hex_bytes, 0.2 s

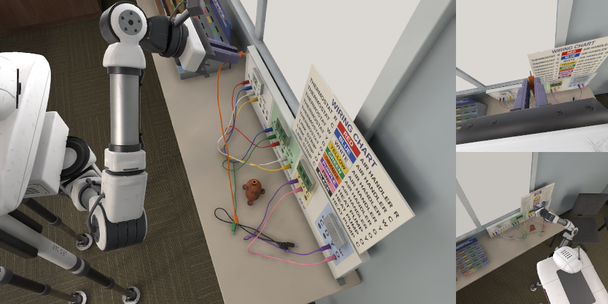R 8 451 515, 81 52 28, 33 0 -95, 11. Base. Camera 1850, 0 85 53, 100 0 0

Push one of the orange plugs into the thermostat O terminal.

7FD7FB800800800800FFF800800800
